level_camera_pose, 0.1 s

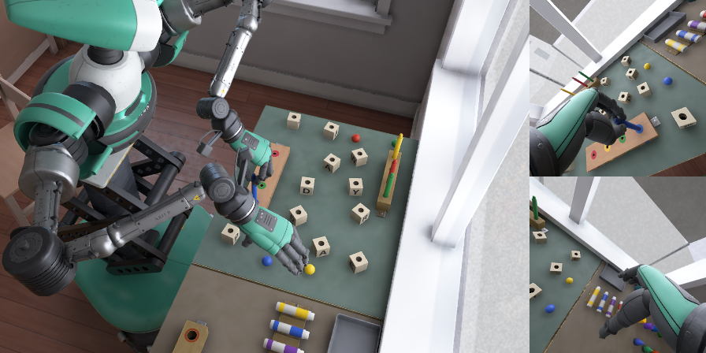R 27 922 557, 0 100 0, 95 0 -31, 96, tips 15 -12 123, 21 106 124, 4 106 125, -13 107 122, -28 104 102. L -16 1032 830, 0 100 1, -95 0 31, 4, tips 15 -34 124, 24 -52 125, 6 -53 124, -10 -40 62, -21 -40 56. Base. Camera 1157, 1 78 63, 100 -1 0
R507730389500600500595500469096t500500500i500500500m500500500r500500500l500500500 L496758458500600501405500531004t500500500i500500500m500500500r500500500l500500500 B500500500

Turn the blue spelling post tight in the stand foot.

L496758458500600501430500571000t501486495i498509496m500506497r500500497l500500499
